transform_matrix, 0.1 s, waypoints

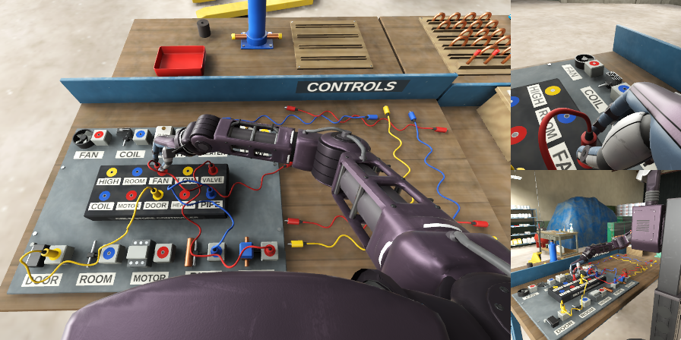R 406 247 83, -38 45 -81, 75 66 2, 4, tips 14 27 104, 13 51 105, 6 38 53, -9 35 47, -18 34 43. Base. Head 0 62. Camera 115 -1 608, 47 0 -88, 0 -100 0
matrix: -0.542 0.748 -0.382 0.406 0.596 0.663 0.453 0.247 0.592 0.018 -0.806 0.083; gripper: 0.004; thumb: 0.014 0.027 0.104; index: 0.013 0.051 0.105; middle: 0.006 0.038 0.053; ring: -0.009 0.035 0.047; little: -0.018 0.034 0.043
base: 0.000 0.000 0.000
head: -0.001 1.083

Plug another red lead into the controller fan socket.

matrix: -0.542 0.748 -0.382 0.406 0.597 0.663 0.451 0.247 0.591 0.016 -0.807 0.082; gripper: 0.000; thumb: 0.014 0.044 0.098; index: 0.016 0.034 0.098; ring: -0.009 0.036 0.047
head: 0.002 1.082
